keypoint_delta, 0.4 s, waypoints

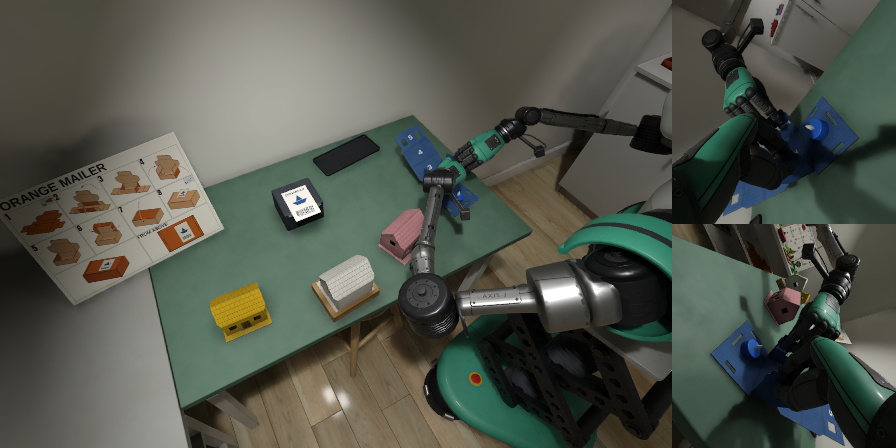R 376 790 793, -46 87 18, -67 -20 -71, 0, tips 15 38 124, 21 50 125, 4 51 124, -13 50 122, -28 51 110. L 305 793 730, -12 88 47, -80 19 -56, 0, tips 15 -36 123, 20 -49 123, 5 -49 124, -13 -50 122, -29 -52 110. Base. Camera 861, -1 80 60, 100 2 0

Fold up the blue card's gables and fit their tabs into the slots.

R537541459466466538467467537t501514495i500493497m500499499r501497498l501499500 L536541458465466540466466539t501486495i500504498m499502499r501503498l501502499 B500500500
